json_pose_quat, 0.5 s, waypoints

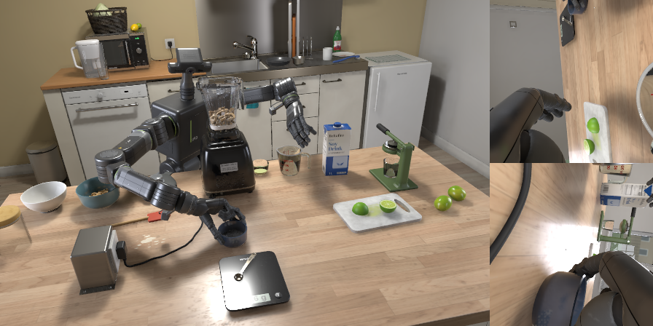R 626 -472 935, 78 -2 -63, 3 100 0, 81, tips 16 1 126, 23 96 127, 6 98 126, -10 40 64, -21 39 58. L 656 -20 1074, 72 9 -69, -12 99 0, 96, tips 15 12 123, 22 -105 124, 4 -106 125, -13 -107 122, -28 -105 102. Camera 1213 -1174 1628, -53 72 -45, 82 57 -5
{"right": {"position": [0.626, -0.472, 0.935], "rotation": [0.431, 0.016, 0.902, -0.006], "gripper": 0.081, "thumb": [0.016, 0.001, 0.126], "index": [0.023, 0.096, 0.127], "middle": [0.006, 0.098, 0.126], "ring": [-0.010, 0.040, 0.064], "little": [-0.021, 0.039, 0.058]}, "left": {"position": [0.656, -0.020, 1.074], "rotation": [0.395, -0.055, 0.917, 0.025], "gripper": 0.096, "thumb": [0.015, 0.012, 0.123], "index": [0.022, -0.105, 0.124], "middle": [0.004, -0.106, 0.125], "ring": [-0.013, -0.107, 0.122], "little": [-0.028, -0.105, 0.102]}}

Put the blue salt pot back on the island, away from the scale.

{"right": {"position": [0.626, -0.472, 0.948], "gripper": 0.065, "thumb": [0.015, 0.024, 0.126], "index": [0.022, 0.083, 0.128], "middle": [0.006, 0.082, 0.125], "ring": [-0.010, 0.040, 0.058], "little": [-0.021, 0.040, 0.053]}, "left": {"index": [0.021, -0.105, 0.124], "ring": [-0.013, -0.106, 0.122]}}
